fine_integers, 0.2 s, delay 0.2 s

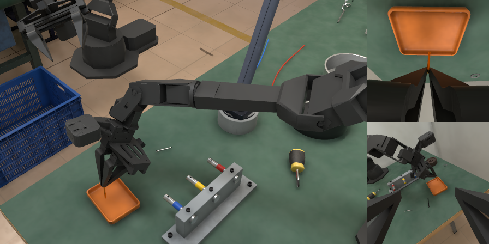R 286 -260 230, 31 86 -41, 86 -44 -26, 66. L 385 -38 75, 51 -8 -86, 17 99 1, 3. Camera 603 384 664, -52 -50 -69, -69 72 0
28551,-25966,23032,-19275,-9617,-10100,6600,38483,-3845,7549,2202,25925,-452,270

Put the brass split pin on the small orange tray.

28554,-25978,23026,-19275,-9617,-10100,6600,39008,-4856,6694,2339,25840,-485,0
